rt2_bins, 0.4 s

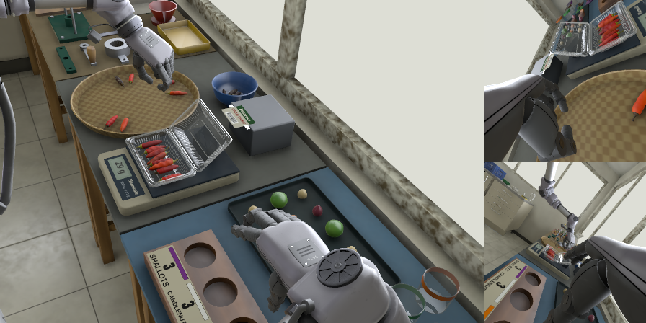R 351 -156 887, 0 50 -86, 0 86 50, 96, tips 15 -12 123, 26 105 124, 5 106 125, -16 106 122, -40 102 103. L 422 465 808, 14 4 -99, -53 85 -3, 10, tips 15 -29 108, 22 -65 110, 5 -43 74, -11 -40 66, -27 -38 59. Base. Camera 108 -492 1432, 39 65 -65, 88 -47 6

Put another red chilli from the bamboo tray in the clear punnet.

0 128 128 128 128 128 128 0 128 128 128 128 128 128 128 128 128 128 128 128 128 128 128 168 196 105 130 116 146 229 128 128 128 128 128 128 128 128 128 128 128 128 128 128 128 128 128 128
